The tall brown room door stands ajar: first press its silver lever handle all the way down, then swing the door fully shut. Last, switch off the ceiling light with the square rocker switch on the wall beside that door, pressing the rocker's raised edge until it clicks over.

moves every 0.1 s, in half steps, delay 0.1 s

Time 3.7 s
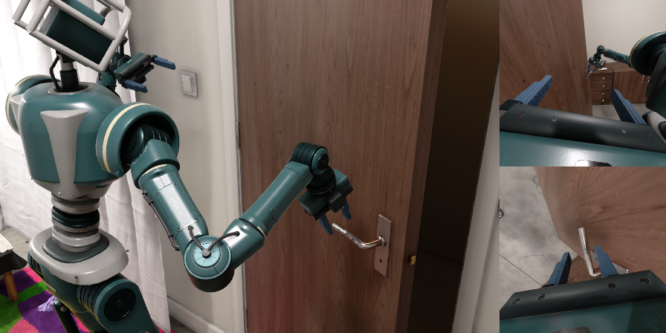C524 R548657504536589529579455542046e477638442 L433592604580511441441535427110e364657632

R523550517500500500460
R517538513502500500460
R510526510502500498460
R504514506
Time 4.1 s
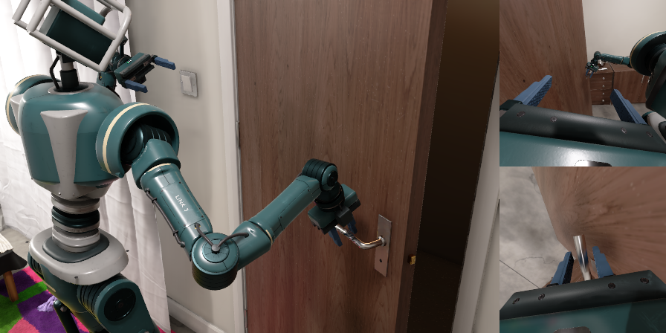C524 R553667508535589529579455542032e479638443 L433592604580511441441535427110e364657632

R500504502500500500500
hold
hold
R502510498492494496500
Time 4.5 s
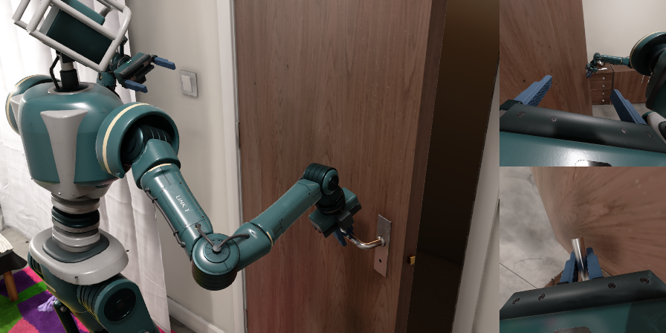C524 R554669509536589529579454541016e479639443 L433592604580511441441535427110e364657632

R502520496484490493500
R504530490473486489500
R505534486469484487500
R507536482465484488500
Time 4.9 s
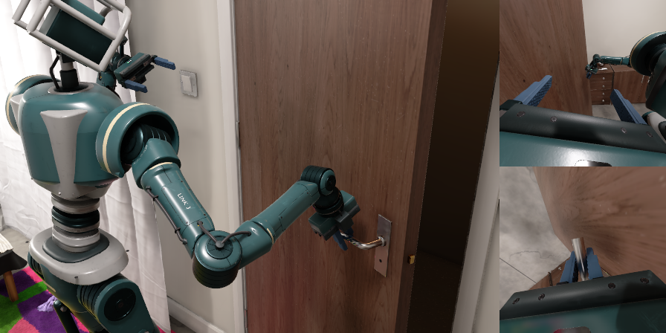C524 R554673508540590521575456548016e480637443 L433592604580511441441535427110e364657632

R509536478465484488500
R509532476468486491500
R509526476472488495500
R507520480478490497500
